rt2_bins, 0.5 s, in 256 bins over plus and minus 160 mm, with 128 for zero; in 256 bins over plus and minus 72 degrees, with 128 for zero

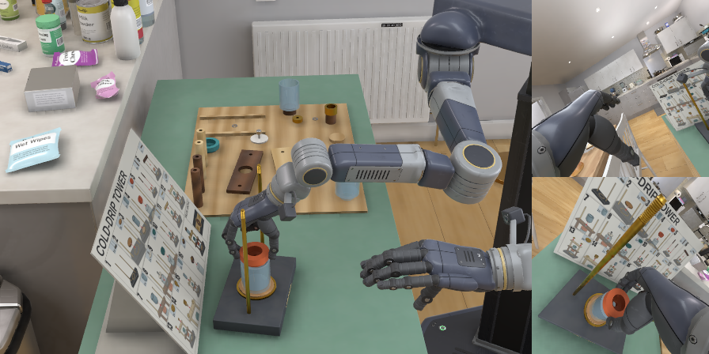R 563 -410 118, -2 -1 -100, 34 -94 0, 52, tips 16 9 124, 24 76 126, 7 76 125, -10 43 57, -22 42 52. L 712 -66 288, 26 -68 -69, -43 56 -71, 96, tips 15 12 123, 21 -106 124, 4 -106 125, -13 -107 122, -28 -104 102. Base. Camera 1501 203 1013, -72 -44 -54, -50 86 -3

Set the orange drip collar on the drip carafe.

0 128 128 122 128 128 128 158 128 128 128 128 128 128 128 128 128 128 128 128 128 128 128 128 128 128 128 128 128 0 128 128 128 128 128 128 128 128 128 128 128 128 128 128 128 128 128 128
